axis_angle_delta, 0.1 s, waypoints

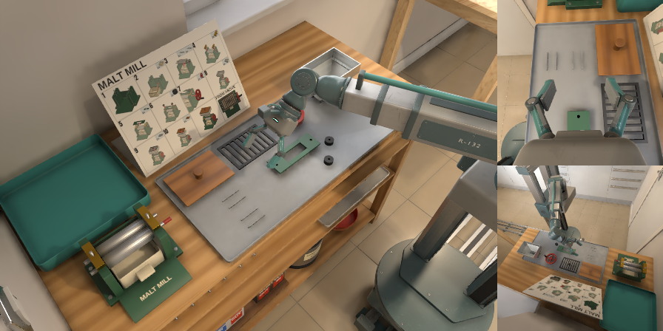R 445 -529 111, 71 0 -70, 1 -100 0, 84. Base. Camera 909 -20 970, -39 -46 -79, -76 65 -1

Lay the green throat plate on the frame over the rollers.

position: -12.5 0.9 -2.5; rotation: 0.28 0.95 0.11 0.4
base: 0.0 0.0 0.0
